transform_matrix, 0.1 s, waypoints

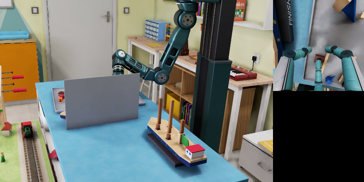R 453 59 30, 1 9 -100, -20 -98 -9, 44, tips 0 -30 153, 26 15 152, -26 15 153. Base. Camera 690 1544 624, -21 -92 -34, -98 21 3
matrix: 0.979 -0.203 0.013 0.453 -0.203 -0.975 0.088 0.059 -0.005 -0.088 -0.996 0.030; gripper: 0.044; thumb: 0.000 -0.030 0.153; index: 0.026 0.015 0.152; middle: -0.026 0.015 0.153
base: 0.000 0.000 0.000

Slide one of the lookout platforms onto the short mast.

matrix: 0.979 -0.203 0.016 0.478 -0.204 -0.975 0.087 0.062 -0.002 -0.089 -0.996 0.025
